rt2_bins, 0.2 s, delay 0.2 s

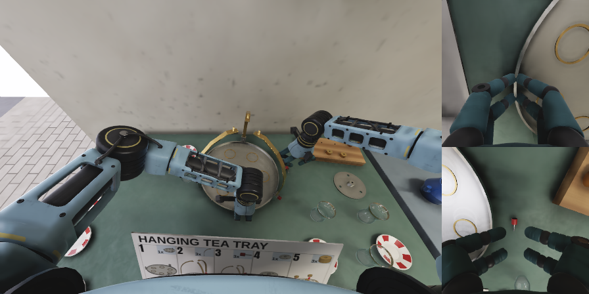R 492 -295 59, 0 0 -100, 17 -98 0, 23, tips 19 -20 109, 19 20 109, -19 20 109, -19 -20 109. L 312 -76 19, 0 0 -100, 100 -3 0, 0, tips 19 7 130, 19 -6 131, -19 -6 130, -19 8 131. Base. Head 0 52. Camera 129 -2 633, 61 0 -79, 0 -100 0

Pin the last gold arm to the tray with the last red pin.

0 131 129 127 128 126 200 201 128 128 128 128 128 128 128 128 128 128 128 128 128 128 128 128 128 128 255 128 128 128 128 128 128 128 128 128 128 128 128 128 128 128 128 128
